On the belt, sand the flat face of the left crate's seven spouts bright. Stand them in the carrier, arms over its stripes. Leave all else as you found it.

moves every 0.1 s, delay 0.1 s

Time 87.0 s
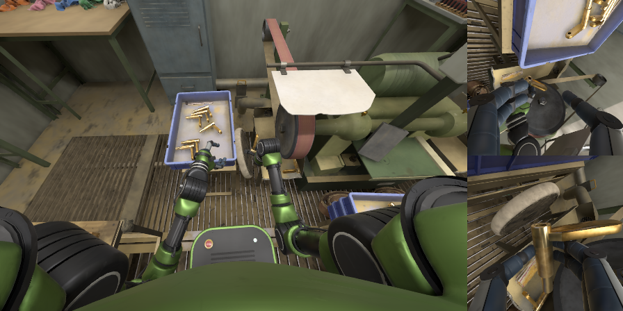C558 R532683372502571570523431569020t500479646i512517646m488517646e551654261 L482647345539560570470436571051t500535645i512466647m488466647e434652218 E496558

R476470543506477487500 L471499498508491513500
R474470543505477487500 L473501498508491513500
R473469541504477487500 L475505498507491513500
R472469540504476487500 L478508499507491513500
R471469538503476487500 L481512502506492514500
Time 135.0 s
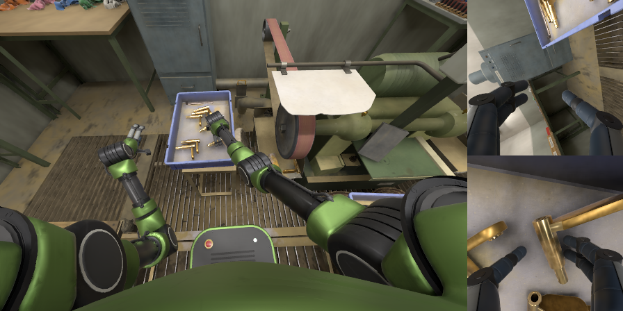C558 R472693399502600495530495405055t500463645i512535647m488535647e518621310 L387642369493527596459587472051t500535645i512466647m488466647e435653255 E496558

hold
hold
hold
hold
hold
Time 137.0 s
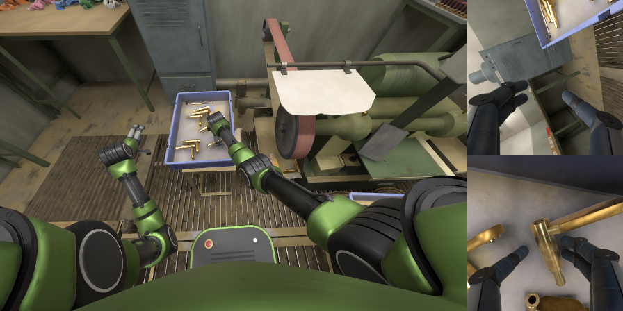C558 R474693398502600495531494405047t500467645i512531647m488531647e519622310 L387642369493527596459587472051t500535645i512466647m488466647e435653255 E496558

R505501497t500504500i500495500m500495500
Rt500504500i500495500m500495500
R502501498t500504500i500495500m500495500
R501501498500500500500t500504500i500495500m500495500
Rt500504500i500495500m500495500
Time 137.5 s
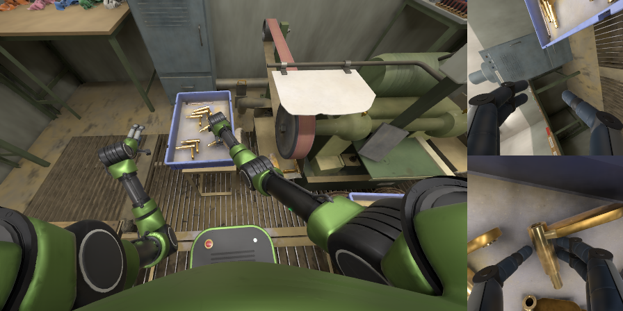C558 R475694398502600495532494405034t500472645i512524647m488524647e520624309 L387642370493527596459587472051t500535645i512466647m488466647e435653255 E496558

Rt500504500i500495500m500499500
Rt500504501i500495500
R501500499t500504501i500495500m500501500
Rt500504500i500495500
Rt500506500i500499500
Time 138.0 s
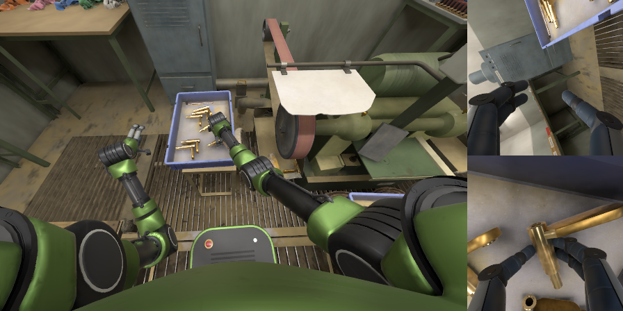C558 R475693398502600495532495405026t500477646i512518647m488524647e520624309 L387642370493527596459587472051t500535645i512466647m488466647e435653255 E496558

Rt500503499i500497499m500497499
Rt500509497i500491497m500492498
Rt500515494i500486495m500487496
Rt500517493i500485494m500486496
Rt500517493i500485494
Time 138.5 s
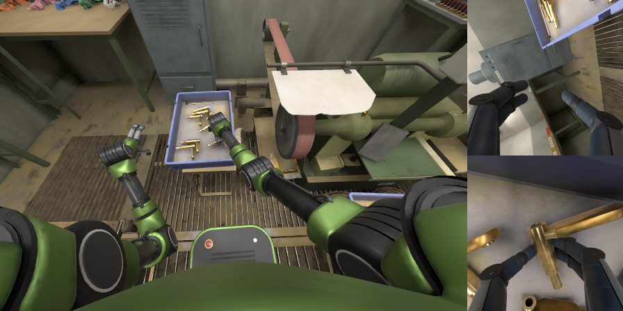C558 R475694398502600495532495405022t500480645i512517647m488522646e520624308 L387642370493527596459587472051t500535645i512466647m488466647e435653255 E496558

hold
R501500499500502500500
R501500499500506500500t500516494
R501500499500511500500
R501500499500516500500
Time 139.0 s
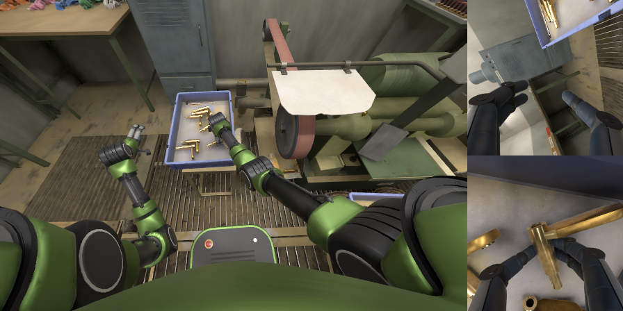C558 R475694398502600495529494405022t500480645i512517647m488522646e520624308 L387642370493527596459587472051t500535645i512466647m488466647e435653255 E496558

R500500499500519500500
R500500499500520500500
R500500499500518500500
hold
hold
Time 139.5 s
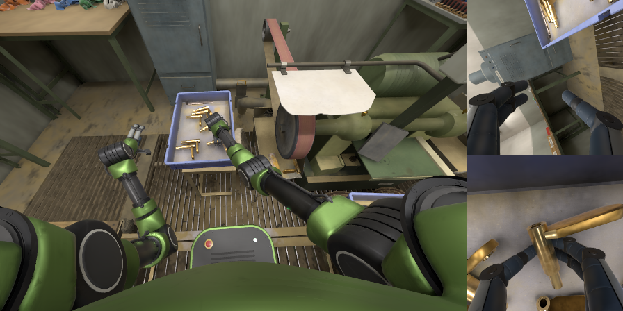C558 R475694398501600494507494400022t500480645i512517647m488522646e518623309 L387642370493527596459587472051t500535645i512466647m488466647e435653255 E496558

hold
hold
hold
hold
hold
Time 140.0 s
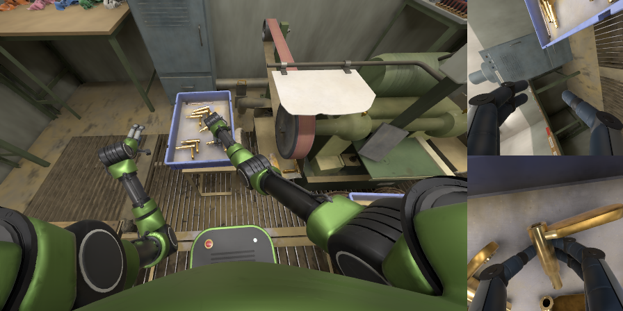C558 R475694398500600494504494400022t500480645i512517647m488522646e518622309 L387642370493527596459587472051t500535645i512466647m488466647e435653255 E496558

hold
Rt500514495i500486495m500488497
Rt500506498i500494498m500495499
Rt500499500i500501500m500501500
Rt500498500i500502500m500502500
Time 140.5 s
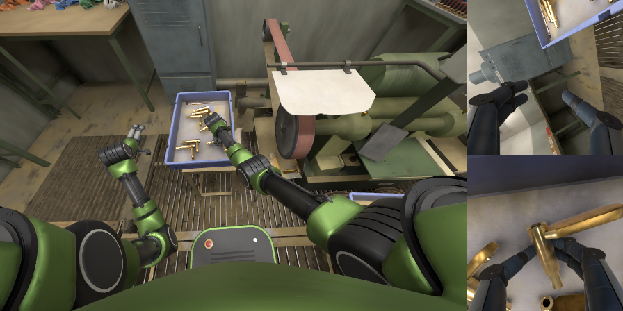C558 R475694398500600494503494400023t500480645i512517647m488522647e518622309 L387642370493527596459587472051t500535645i512466647m488466647e435653255 E496558

Rt500497500i500503500m500503500
Rt500496500i500503500m500503500
Rt500494501i500507500m500504500
Rt500493501m500501500
Rt500493501
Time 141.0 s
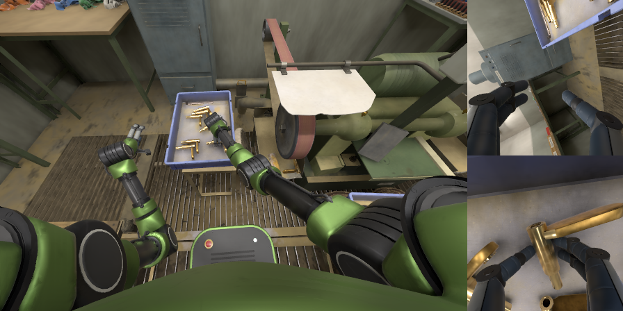C558 R475694397500600494503494400032t500476645i512523647m488527647e518622309 L387642370493527596459587472051t500535645i512466647m488466647e435653255 E496558

Rt500494501
R501500500t500494502
R501500500500498500500
R501500499500494500500
R501501499500490500500
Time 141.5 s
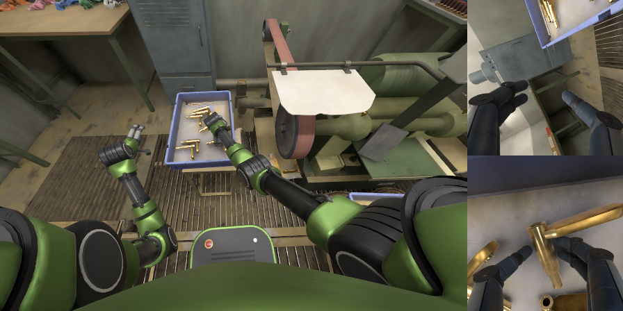C558 R475693398500600495504495400038t500471646i512526647m488526647e518622309 L387642370493527596459587472051t500535645i512466647m488466647e435653255 E496558

R501501499500486500500
R501502499500486500500t500498500
R501502499500487501500
R501502499500490501500t500499500
hold
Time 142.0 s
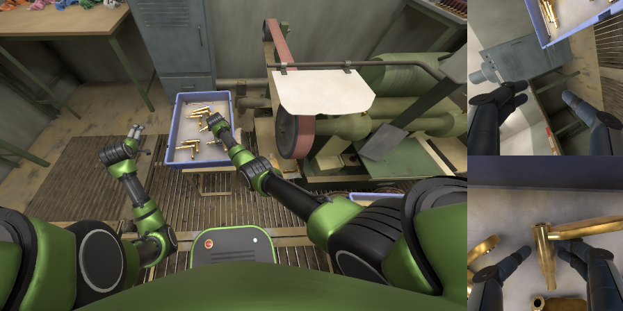C558 R475693398501600495520495402039t500470646i512526647m488526647e519624308 L387642370493527596459587472051t500535645i512466647m488466647e435653255 E496558

hold
R500501498499499500500t500500501
Rt500501500
hold
hold
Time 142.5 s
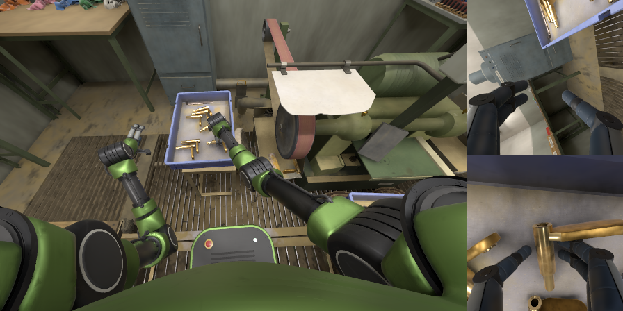C558 R475693398501600496523495403039t500470646i512526647m488526647e520625308 L387642370493527596459587472051t500535645i512466647m488466647e435653255 E496558

Rt500501500
Rt500502500
Rt500501500i500498500m500499500
R500502499t500505500i500494500m500495500
R500502498t500505500m500495500
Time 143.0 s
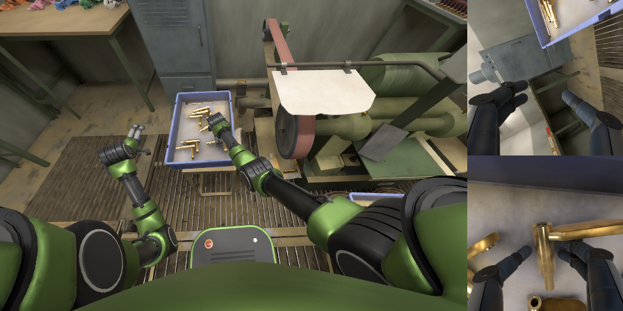C558 R475693398501600495523495403037t500471646i512525647m488526647e520625308 L387642370493527596459587472051t500535645i512466647m488466647e435653255 E496558

R500503498499499499500t500505500i500494500m500495500
R500503498t500505500i500494500m500495500
R500503498t500505500i500498499m500495500
R500503498499499499500t500505500i500499499m500499500
Rt500505500
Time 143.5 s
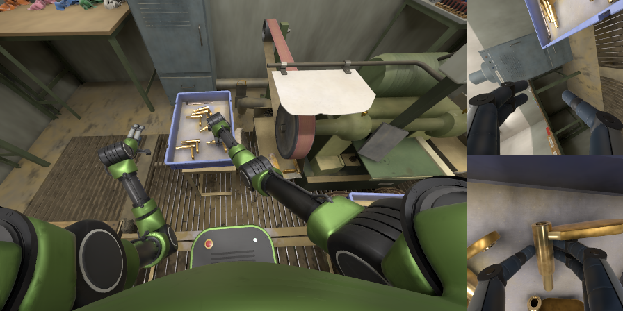C558 R475694398502600495524495403025t500477645i512519647m488519647e519624309 L387642370493527596459587472051t500535645i512466647m488466647e435653255 E496558

Rt500503499i500495499m500496499
Rt500509497i500490497m500490497
Rt500514494i500485495m500485495
Rt500516494i500485495m500486495
hold
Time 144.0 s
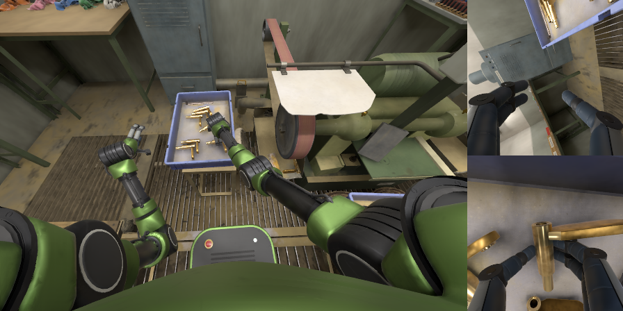C558 R475694398503600495524495403021t500479644i512518646m488518647e519624309 L387642370493527596459587472051t500535645i512466647m488466647e435653255 E496558

hold
hold
hold
hold
hold
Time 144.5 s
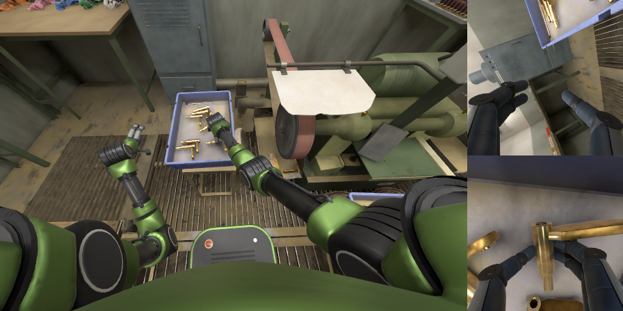C558 R475694398503600495524494403021t500480644i512518646m488518646e519624309 L387642370493527596459587472051t500535645i512466647m488466647e435653255 E496558

hold
hold
hold
hold
hold
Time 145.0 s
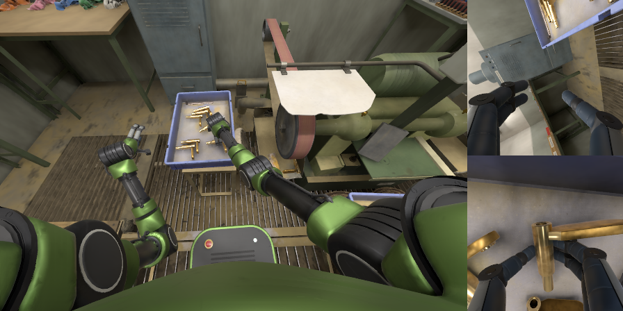C558 R475694398503600495524494403021t500480644i512518646m488518646e519624309 L387642370493527596459587472051t500535645i512466647m488466647e435653255 E496558

hold
hold
hold
hold
hold
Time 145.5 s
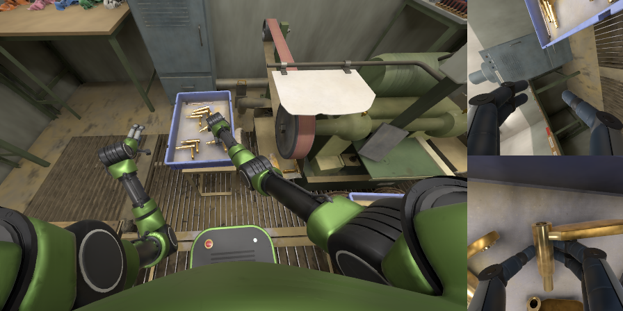C558 R475694398503600495524494403021t500480644i512518646m488518646e519624309 L387642370493527596459587472051t500535645i512466647m488466647e435653255 E496558

hold
hold
hold
hold
hold
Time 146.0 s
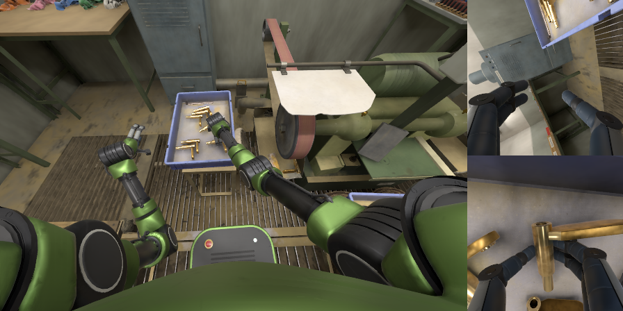C558 R475694398503600495524494403021t500480644i512518646m488518646e519624309 L387642370493527596459587472051t500535645i512466647m488466647e435653255 E496558

hold
hold
hold
hold
hold
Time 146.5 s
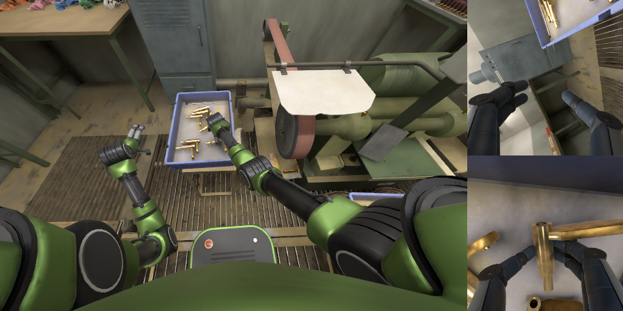C558 R475694398503600495524494403021t500480644i512518646m488518646e519624309 L387642370493527596459587472051t500535645i512466647m488466647e435653255 E496558

hold
hold
hold
hold
hold
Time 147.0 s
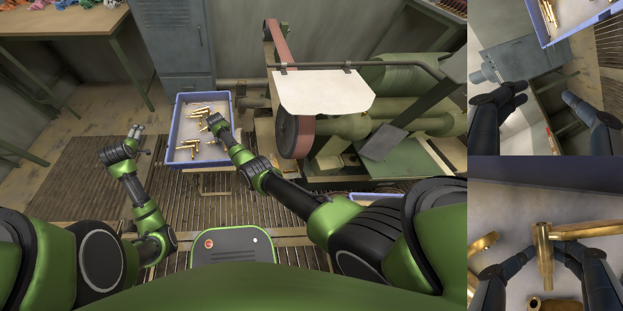C558 R475694398503600495524494403021t500480644i512518646m488518646e519624309 L387642370493527596459587472051t500535645i512466647m488466647e435653255 E496558

hold
hold
hold
hold
hold
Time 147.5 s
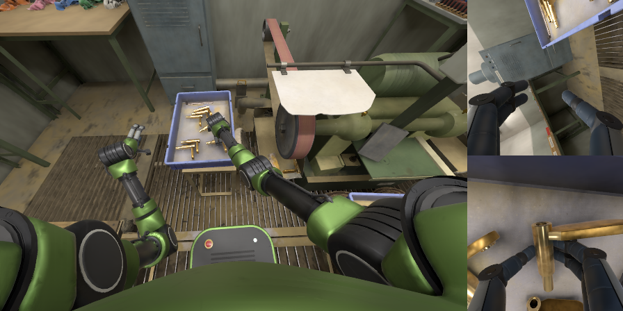C558 R475694398503600495524494403021t500480644i512518646m488518646e519624309 L387642370493527596459587472051t500535645i512466647m488466647e435653255 E496558

hold
hold
hold
hold
hold
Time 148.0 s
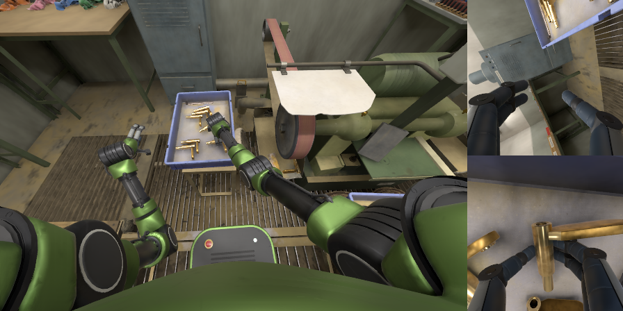C558 R475694398503600495524494403021t500480644i512518646m488518646e519624309 L387642370493527596459587472051t500535645i512466647m488466647e435653255 E496558

hold
hold
hold
Rt500514495m500486494
hold
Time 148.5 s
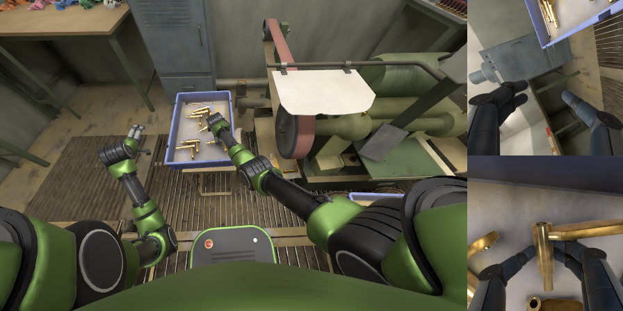C558 R475694398503600495524494403021t500480644i512517646m488518646e519624309 L387642370493527596459587472051t500535645i512466647m488466647e435653255 E496558

hold
hold
hold
hold
hold
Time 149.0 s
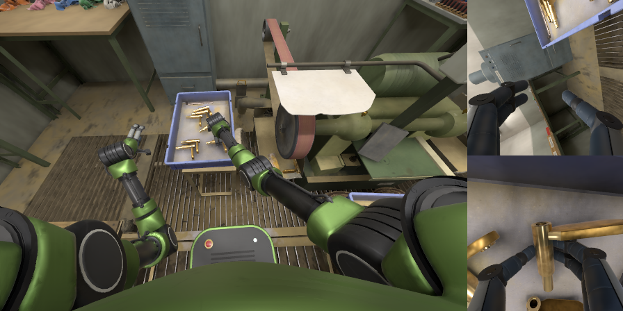C558 R475694398503600495524494403021t500479644i512517646m488517646e519624309 L387642370493527596459587472051t500535645i512466647m488466647e435653255 E496558

hold
hold
hold
hold
hold
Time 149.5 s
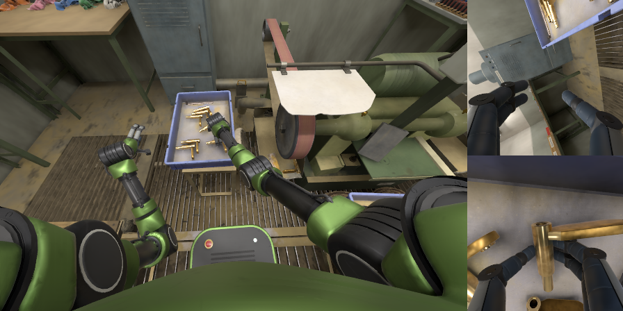C558 R475694398503600495524495403021t500479644i512517646m488517646e519624309 L387642370493527596459587472051t500535645i512466647m488466647e435653255 E496558

hold
hold
hold
hold
hold
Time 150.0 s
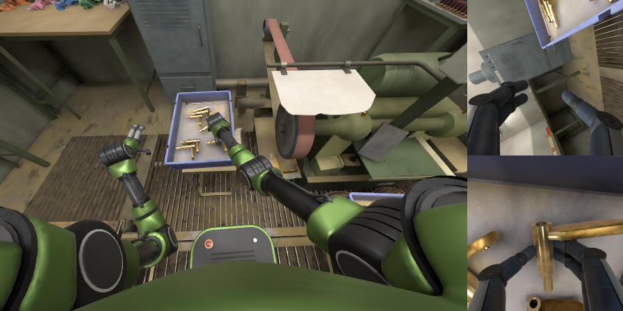C558 R475694398503600495524494403021t500479644i512517646m488517646e519624309 L387642370493527596459587472051t500535645i512466647m488466647e435653255 E496558

hold
hold
hold
hold
hold
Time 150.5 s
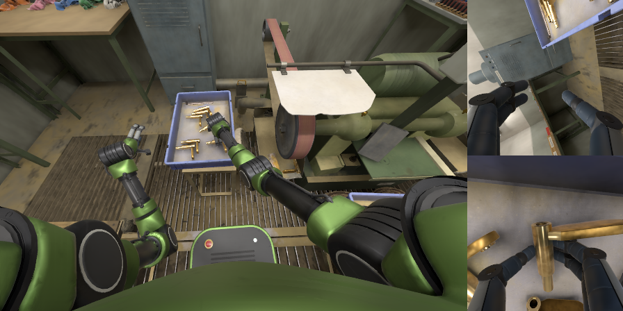C558 R475694398503600495524494403021t500479644i512517646m488517646e519624309 L387642370493527596459587472051t500535645i512466647m488466647e435653255 E496558

hold
hold
hold
hold
hold
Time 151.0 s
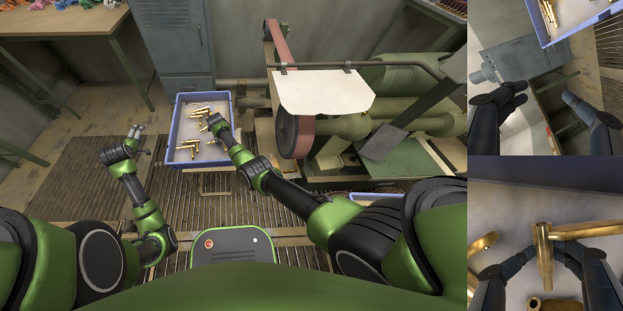C558 R475694398503600495524494403021t500479644i512517646m488517646e519624309 L387642370493527596459587472051t500535645i512466647m488466647e435653255 E496558

hold
hold
hold
hold
hold
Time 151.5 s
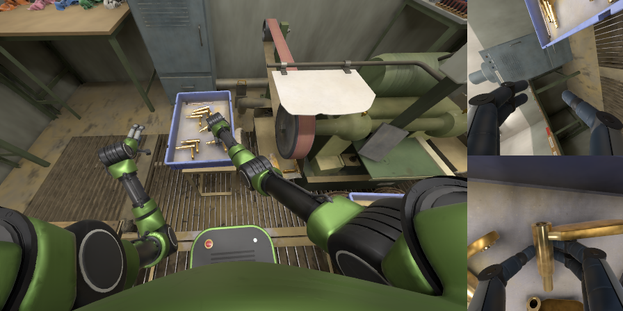C558 R475694398503600495524494403021t500479644i512517646m488517646e519624309 L387642370493527596459587472051t500535645i512466647m488466647e435653255 E496558

hold
hold
hold
hold
hold
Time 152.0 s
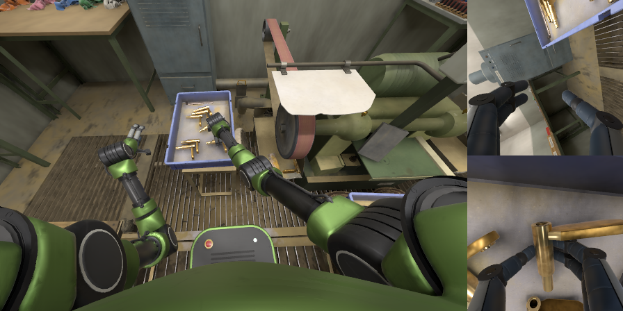C558 R475694398503600495524494403021t500479644i512517646m488517646e519624309 L387642370493527596459587472051t500535645i512466647m488466647e435653255 E496558

hold
hold
hold
R500499498 L505498500499501505500
R500496498 L510498501498502510500
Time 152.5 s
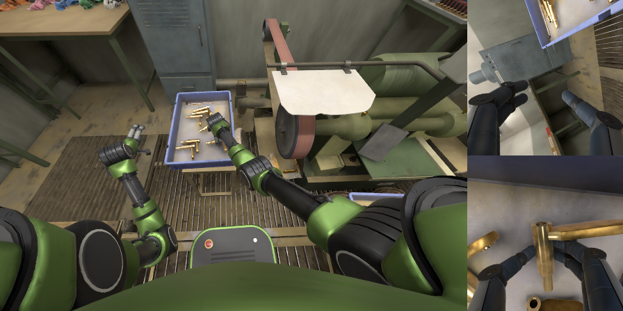C558 R475694398503600495524494403021t500479644i512517646m488517646e519624309 L387642370493527596458587472051t500535645i512466647m488466647e435653255 E496558

R500491498 L518497501497503516500
R500486499 L524497501496504521500
R500479500t500515495i500486494m500486495 L529497499495505524500
R500474500 L532498498494506525500
R501468500499501501500 L534498497493507525500
